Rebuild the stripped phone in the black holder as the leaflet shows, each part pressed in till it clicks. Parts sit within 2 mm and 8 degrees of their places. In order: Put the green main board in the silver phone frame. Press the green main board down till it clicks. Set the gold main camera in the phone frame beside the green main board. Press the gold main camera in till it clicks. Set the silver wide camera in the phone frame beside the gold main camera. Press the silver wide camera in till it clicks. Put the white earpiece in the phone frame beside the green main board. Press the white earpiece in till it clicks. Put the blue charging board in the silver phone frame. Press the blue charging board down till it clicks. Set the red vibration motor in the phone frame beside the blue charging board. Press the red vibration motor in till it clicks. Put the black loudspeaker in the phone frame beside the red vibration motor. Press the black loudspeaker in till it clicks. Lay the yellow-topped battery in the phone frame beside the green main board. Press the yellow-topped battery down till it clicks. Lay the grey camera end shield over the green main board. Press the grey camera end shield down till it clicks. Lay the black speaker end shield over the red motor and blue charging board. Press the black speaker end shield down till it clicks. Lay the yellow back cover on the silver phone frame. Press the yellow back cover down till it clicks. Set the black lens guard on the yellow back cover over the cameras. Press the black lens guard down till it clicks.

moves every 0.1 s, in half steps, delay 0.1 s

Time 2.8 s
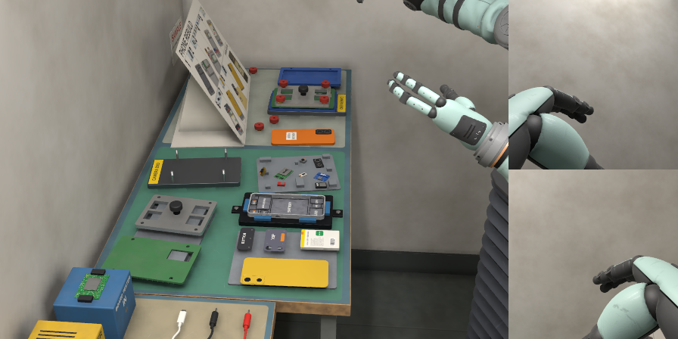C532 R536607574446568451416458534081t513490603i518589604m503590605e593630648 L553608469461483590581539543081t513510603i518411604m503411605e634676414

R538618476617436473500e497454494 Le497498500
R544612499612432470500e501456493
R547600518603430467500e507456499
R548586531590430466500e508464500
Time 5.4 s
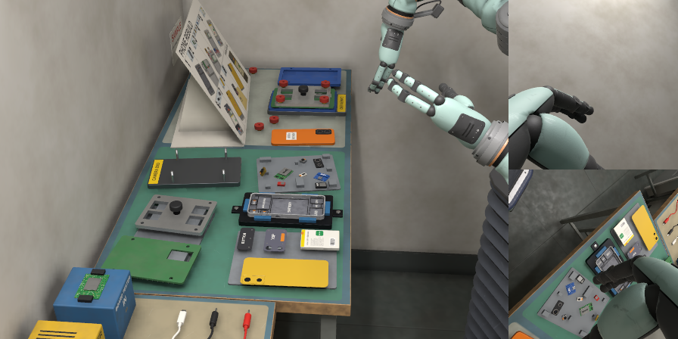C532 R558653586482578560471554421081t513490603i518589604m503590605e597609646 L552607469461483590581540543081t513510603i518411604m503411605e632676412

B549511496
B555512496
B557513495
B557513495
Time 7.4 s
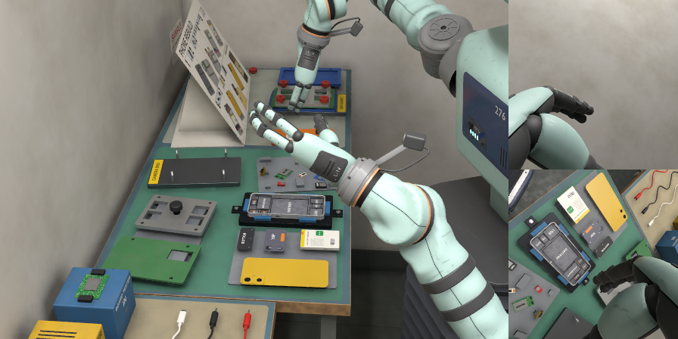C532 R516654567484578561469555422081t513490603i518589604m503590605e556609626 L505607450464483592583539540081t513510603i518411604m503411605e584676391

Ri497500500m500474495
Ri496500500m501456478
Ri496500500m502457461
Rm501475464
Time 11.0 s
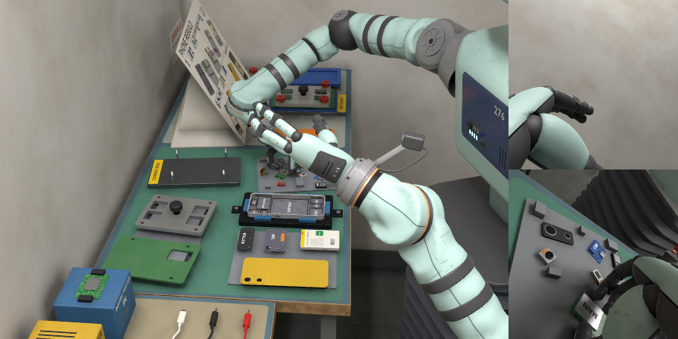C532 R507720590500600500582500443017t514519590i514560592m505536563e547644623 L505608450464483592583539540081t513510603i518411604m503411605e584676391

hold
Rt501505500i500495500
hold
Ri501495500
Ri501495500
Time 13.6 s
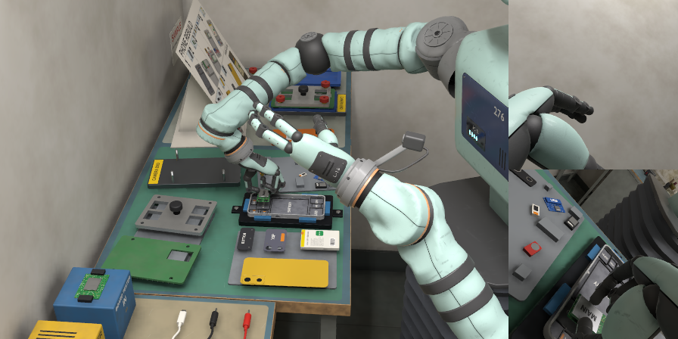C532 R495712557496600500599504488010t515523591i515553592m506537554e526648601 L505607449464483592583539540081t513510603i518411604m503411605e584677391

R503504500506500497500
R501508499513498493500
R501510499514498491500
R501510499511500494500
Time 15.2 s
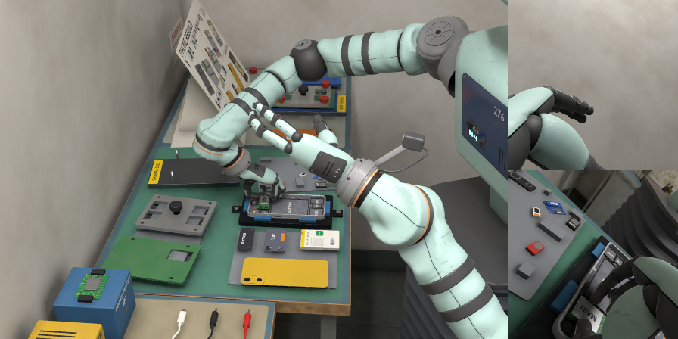C532 R495716557502599511599499489013t515521591i515555592m506537554e523650596 L505608449464483592583539540081t513510603i518411604m503411605e584677391

hold
hold
R503488500
R501480499
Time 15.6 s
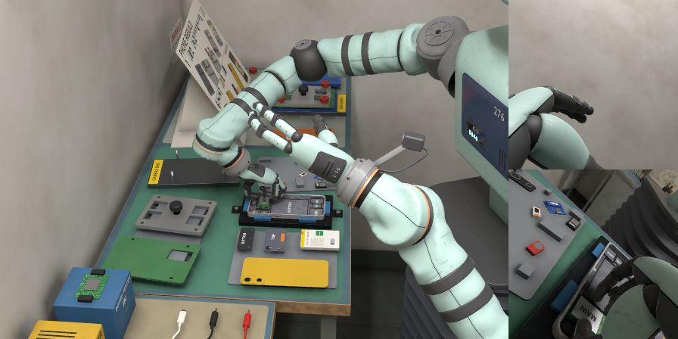C532 R495716557502599511599499489013t515521591i515558592m506536558e523650596 L505608449464483592583539540081t513510603i518411604m503411605e584677391

R501476496i499500500m500500502
R501478493m500500503
R503486494m500500503
Rm500500502
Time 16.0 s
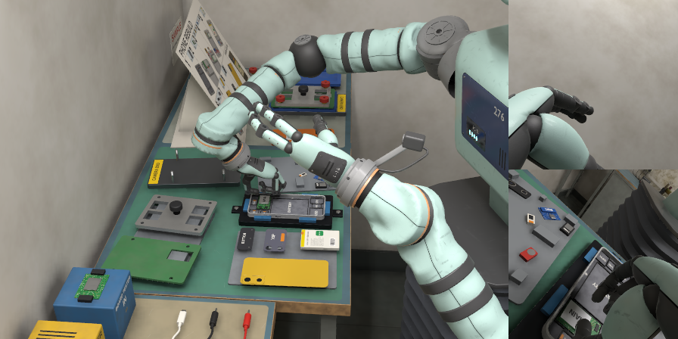C532 R495712556502599511599499489013t515521591i514557592m506536560e522647596 L505608449464483592583539540081t513510603i518411604m503411605e584677391

R501496499m500500502
hold
Rt500503500i501497500
R501500501497500500500t500505500i501494500
R501502501493500501500
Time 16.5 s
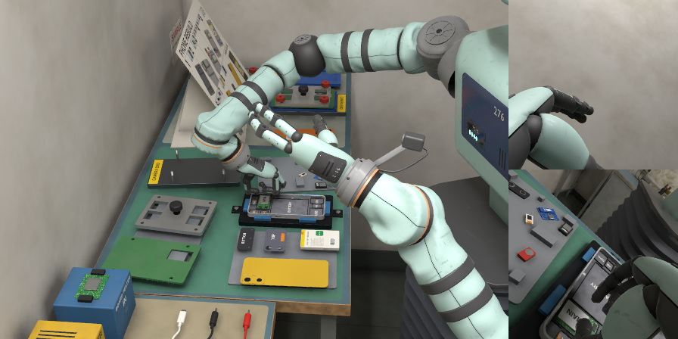C532 R495712556502599511599499489011t515523591i515556592m505536562e522647596 L505608449464483592583539540081t513510603i518411604m503411605e584677391

R503504500493500501500i500494500
R503504500493500501500i501494500
R501504499493500501500t500502500i501494500
R501504499493500501500t500502499i501494499
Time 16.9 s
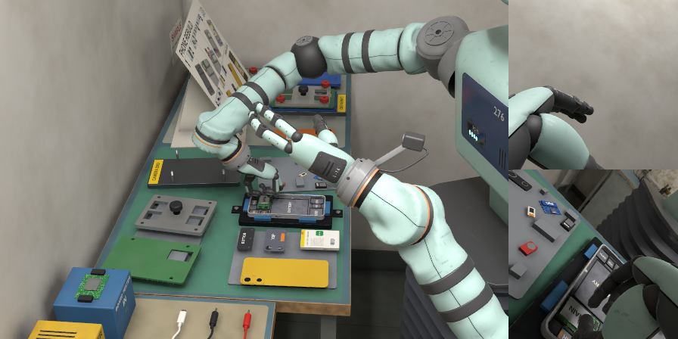C532 R495713555501600505599499489004t515526591i515548592m506536562e523648597 L505608449464483592583539540081t513510603i518411604m503411605e584677391

R503504500493500501500t500503499i500495499
R501504501493500501500t500504500
R501508501t500504500i500498500
R503512500499500501500t500504500
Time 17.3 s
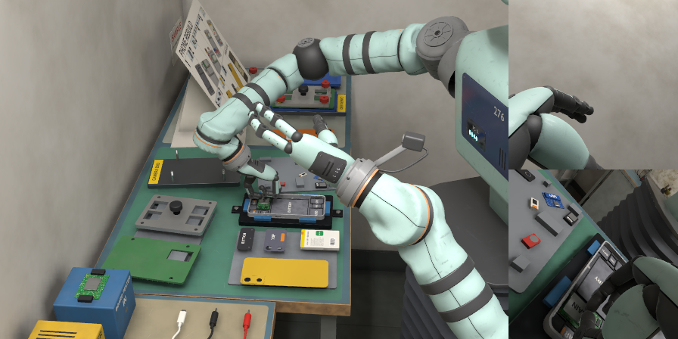C532 R495715555500600500599500489000t515530591i516543591m506536562e524650598 L505608449464483592583539540081t513510603i518411604m503411605e584677391

R501514499499500501500t500505500
R501516499
R503524500t500504500
R501528501
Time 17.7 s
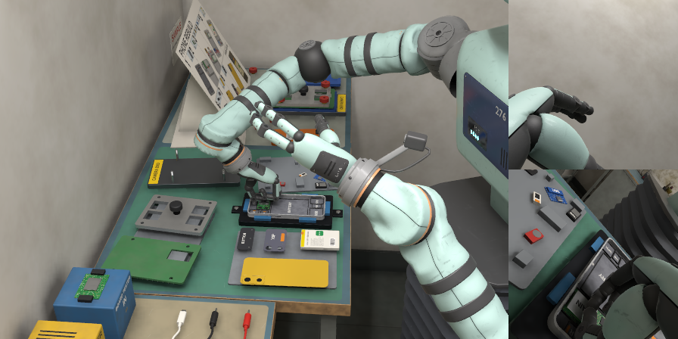C532 R495716555499600499599501489000t515533590i516542590m506536562e525652598 L505607449464482592583539540081t513510603i518411604m503411605e584677391

R501528501
R501526501t500502501
R501516501
R501504501
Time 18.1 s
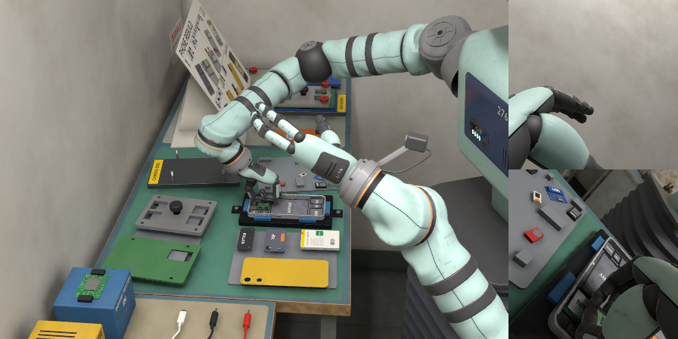C532 R495717555499600500599500489000t515533589i516542589m506536562e525652597 L505608449464482592583539540081t513510603i518411604m503411605e584677391

R500490500
R501478499t500503501
R503470494t501505498i501496498
R504472493t503516490i504485489m500500498
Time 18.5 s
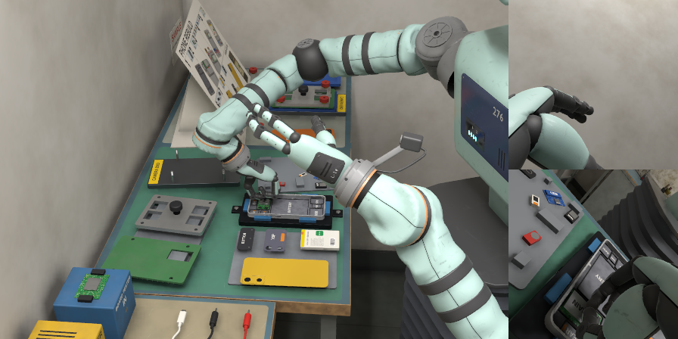C532 R494714555500600500599500489000t515534591i516543592m506536562e524651598 L504608449464483592583539540081t513510603i518411604m503411605e584677391

R504482496t505524480i506478479m500500497
Rt505526477i506477477
Rt506526477m500500497
Rm500500497
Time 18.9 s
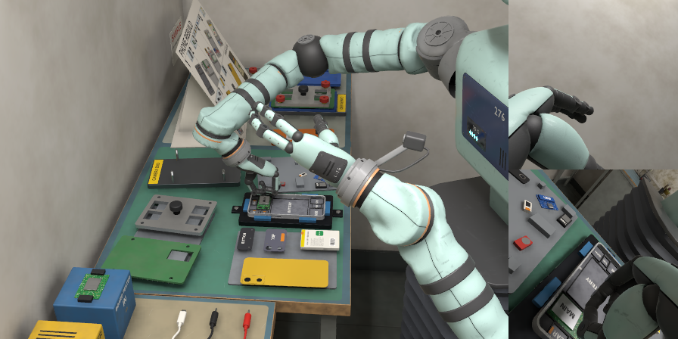C532 R495711554500600500599500489000t515536591i516542591m506536560e524648598 L505607449464483592583539540081t513510603i518411604m503411605e584677391

Rt503518486i504483486
Rt502513490i503487490m500500497
Rt502510492i503490492
Rt501508494i502493494m500500497
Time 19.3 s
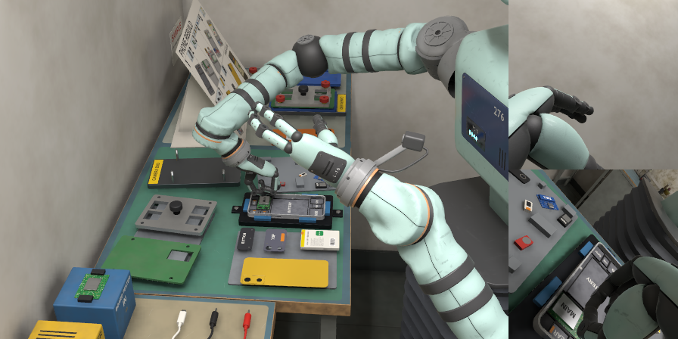C532 R494711554500600500599500489000t515536591i516542591m506536556e524649598 L505607449464483592583539540081t513510603i518411604m503411605e584677391

Rt501506495i501495495
R501496504500504500500t501504496i502497497
R501496513499516499500t500495499i500505500m500500502
R500496528500534497500t499486501i499515502m500501506
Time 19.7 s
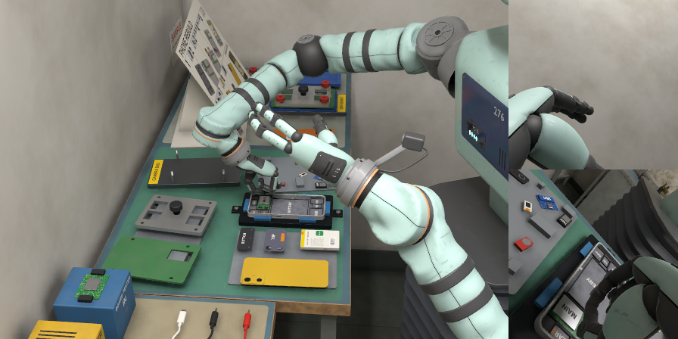C532 R494711555500600500599500486000t515535589i518543590m506536554e524648599 L505608449464483592583539540081t513510603i518411604m503411605e584677391

R499494549501556496500t499482501i497518502m500501507
R499494564501572496500t499487501m499500505
R496494569504580496500t500494500i498505500m499500503
R496496572507582490500t500499500m500500502
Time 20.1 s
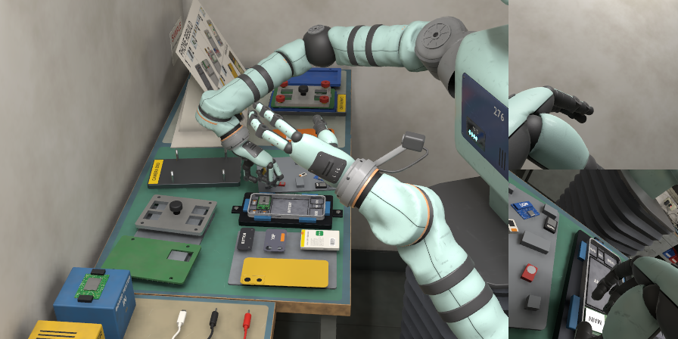C532 R494710568504600500578498437018t514518590i515561592m505537561e533646612 L505607450464483592583539540081t513510603i518411604m503411605e584677391

R494500571510578482500t500501500
R492504568514572475500i500499499
R490508564518564465500
R492510551520550463500i500499500e487524482
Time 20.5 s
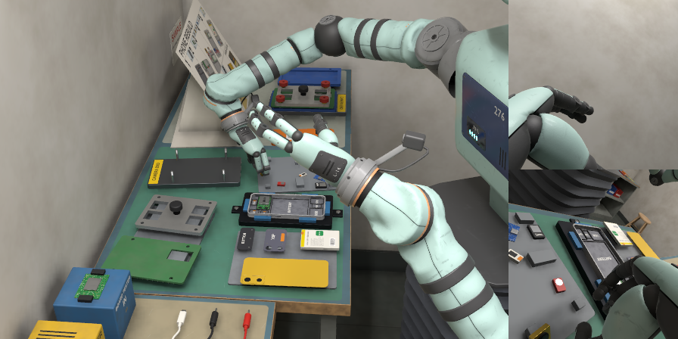C532 R492712583525597504532495405017t514519590i514560591m505537562e537645616 L505607450464483592583539540081t513510603i518411604m503411605e584677391

R496506533516532473500t500501500e491530483
R500504520510518484500i500499500e496522487
Ri500499500
hold
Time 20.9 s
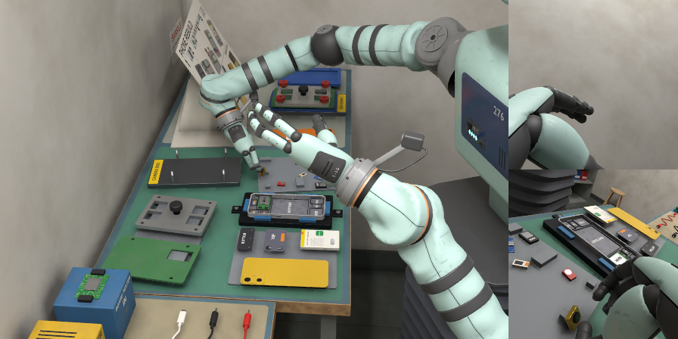C532 R492713589539592505515499401016t514520590i514559592m505537562e536649614 L505607450464483592583539540081t513510603i518411604m503411605e584677391

hold
hold
hold
R506508500503500500500
R508518500504500501500
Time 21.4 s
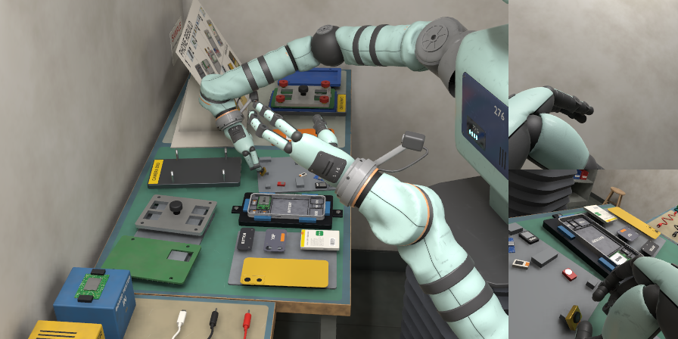C532 R492713589539592506515500401015t514520590i514559592m505537562e536649614 L505608450464483592583539540081t513510603i518411604m503411605e584676391

R510520499e506522497
R511516500e507524499
R507508501
hold
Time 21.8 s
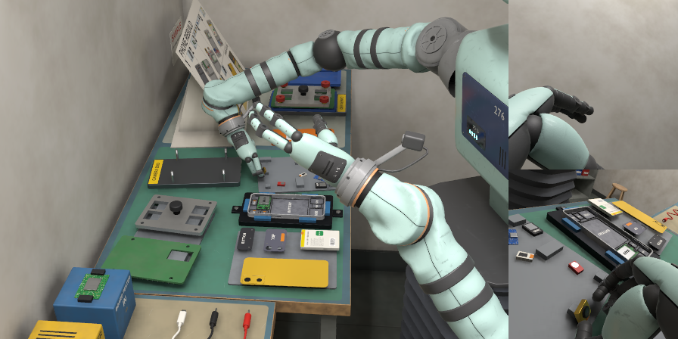C532 R493718589538592507515502401015t514520590i514559592m505537562e538652614 L505607450464483592583539540081t513510603i518411604m503411605e584676391

hold
hold
Rt501504500i501495500
hold
Rt501504500i501495500
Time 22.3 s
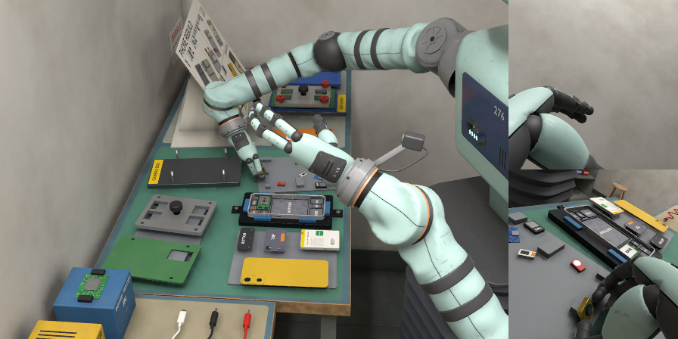C532 R493718589538592507515502401012t514522590i515556592m505537562e538653614 L505607450464483592583539540081t513510603i518411604m503411605e584676391

Ri500495500
Rt500502500i500495500
Rt500502500i500495500
Rt500499499i500499499
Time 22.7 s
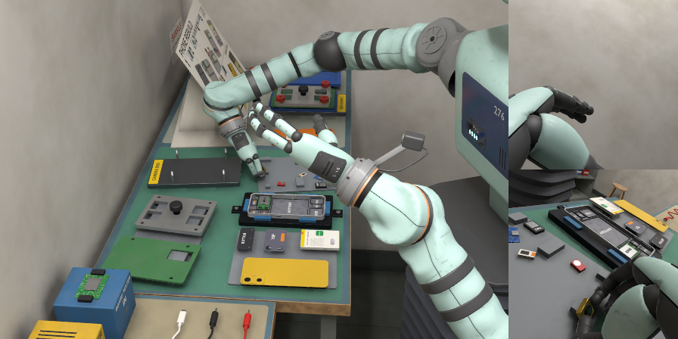C532 R493718589538592507515502401007t515524591i515551592m505537562e538653614 L505607450464483592583539540081t513510603i518411604m503411605e584676391

R504498499t500502499i501497498m500500498
R504492499m500500497
R503482497501500501500t500504499i500496499
R501472493499502507500t500504498m500500497
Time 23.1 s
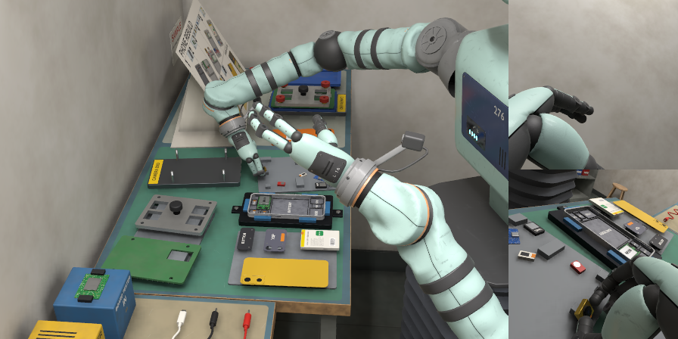C532 R494717589538592508515502401007t515524591i515550592m506537560e538652614 L505608450464483592583539540081t513510603i518411604m503411605e584677391

R503464486499502516500t500503499i500497499
R503470477503512517500m500500497
R500482472510528510500t500501500i500498500
R497492466517544506500t500501501i500499501m500500505
